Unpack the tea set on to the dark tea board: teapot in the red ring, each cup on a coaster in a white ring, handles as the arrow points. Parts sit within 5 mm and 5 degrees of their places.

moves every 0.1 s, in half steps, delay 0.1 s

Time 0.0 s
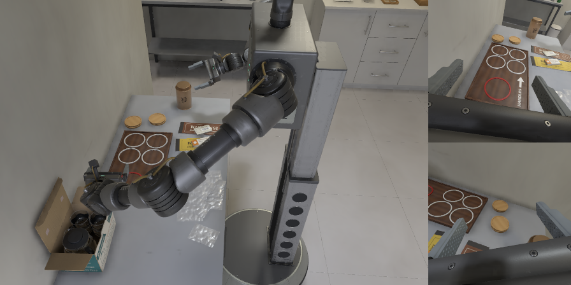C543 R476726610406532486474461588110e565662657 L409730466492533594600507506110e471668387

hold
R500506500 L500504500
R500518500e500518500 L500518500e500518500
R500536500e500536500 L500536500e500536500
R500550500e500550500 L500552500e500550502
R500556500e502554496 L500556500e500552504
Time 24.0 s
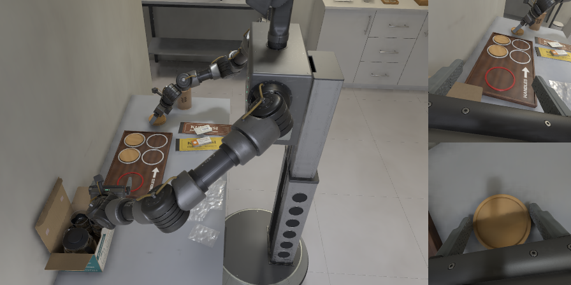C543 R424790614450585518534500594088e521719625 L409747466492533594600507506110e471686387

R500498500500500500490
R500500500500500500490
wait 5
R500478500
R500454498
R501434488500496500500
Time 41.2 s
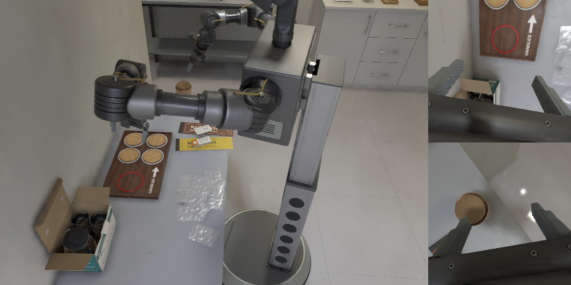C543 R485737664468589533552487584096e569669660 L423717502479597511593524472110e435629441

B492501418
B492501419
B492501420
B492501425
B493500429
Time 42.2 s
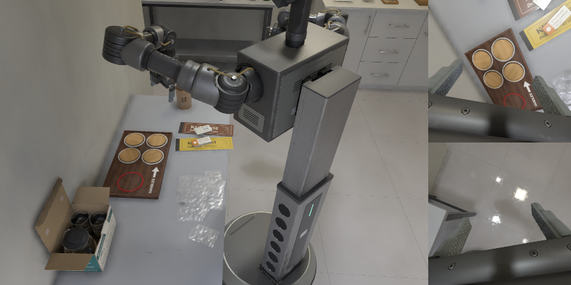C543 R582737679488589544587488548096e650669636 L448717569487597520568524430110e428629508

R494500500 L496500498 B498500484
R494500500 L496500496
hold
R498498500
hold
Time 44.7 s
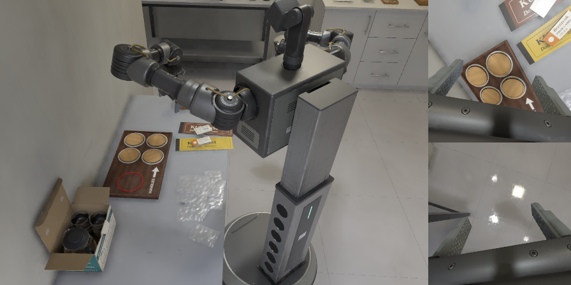C543 R588757679490589544589488545096e654689634 L450739571486597520570524432105e428651510

L463544438498434498484e487522481
L455548428498424496500e489508477
L453544426498422496490e487506471
L452540420498420496500
L450538416498420496491
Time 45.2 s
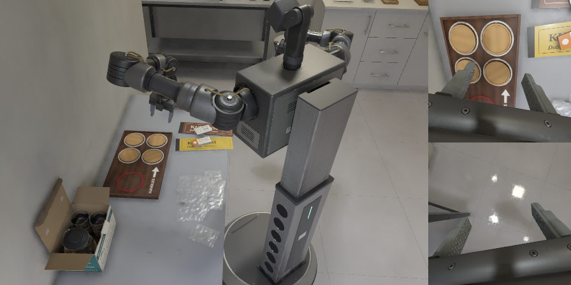C543 R588757679490589544589488545096e654689634 L440750555481598508597520484071e424655503

L446534411498418496500
L448530410500418496493
L452524408500420496500
L454522406500420496494e484512421
L458518404500418496500e486514415
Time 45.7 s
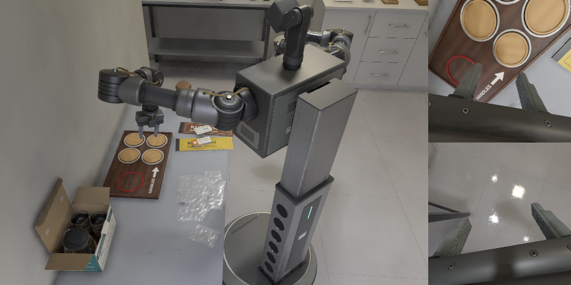C543 R588756679490589544589488545096e654689634 L428757532484599494584516552050e419661485

L460514402502418498495e490512409
L464510400502420498500e494514402
L468508400502420498496
L476502401502420498500
L482500405502422498497
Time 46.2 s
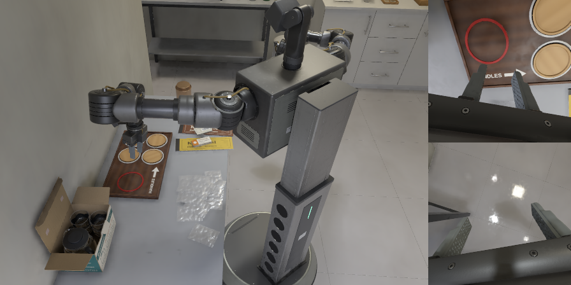C543 R588757679490589544589488545096e654689634 L419760506494599488529513595040e418665459

L488498411504426498500
L490496419504432500497
L494494422502432500500
L498492422502432500500
L500492414502426500500
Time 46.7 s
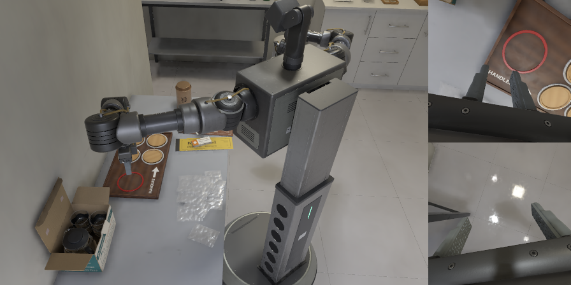C543 R588756679490589544589488545096e654689634 L417759485502599490466510593034e425669435

L502492414504424502495
L504492422502432502500
L505492436502444502500
L502494446502450500497e535506446
L501492438500444502500e541498442
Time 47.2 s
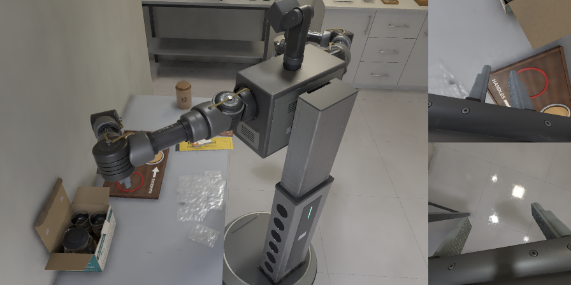C543 R588756679490589544589488545096e654689634 L418757465505600495420507559026e436673415

Re500500500 L502490422500430502500e551486436
Re500504500 L498488412502422504500e559472433
L492484410502420504497e559456441
L482480407500420504500e552444452
L470480405500420504500e543434468
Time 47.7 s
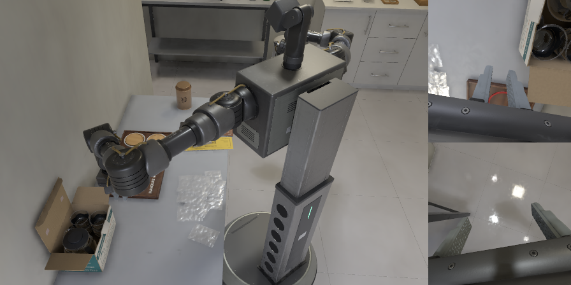C543 R588756679490589544589488545096e654689634 L417754445505600500400505499023e450665400

L456478400500422504500e537440476
L443474395500428504500e525458487
L435474395498432504500e512476495
R500500498 L432478401498434502500e496486506
L440492419498444502500e485492513
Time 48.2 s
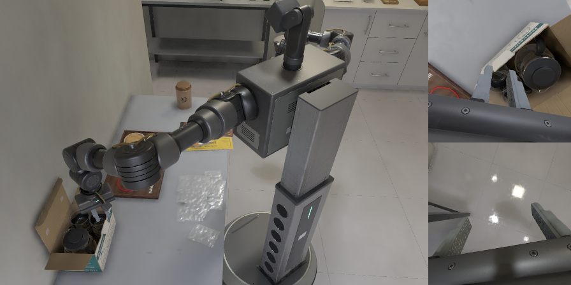C543 R589756679490589544589488545096e654689634 L405748419501600501421502438023e455655397

L451512438498458502500e481504515
L470530461498476502500e481516513
L483538481498488502500e484522509
L494532492
hold
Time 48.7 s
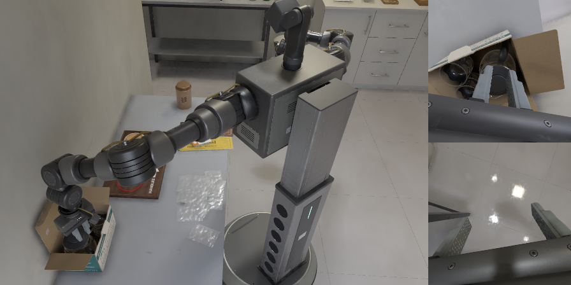C543 R588756679490589544589488545096e654689634 L395753407500600500441500419023e451658400

hold
L502498502500500500500
hold
L500506500
L498524498
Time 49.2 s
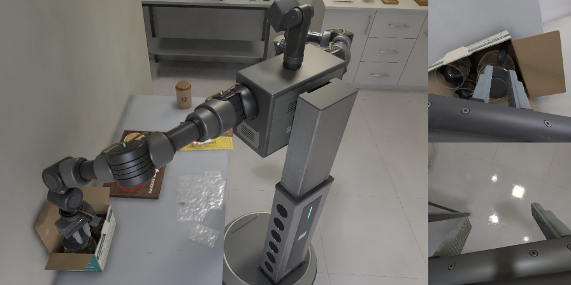C543 R588757679490589544589488545096e654689634 L396754407500600500441500419023e451658400

L496542496
L498556498
L498560500
L500558500
L500552500
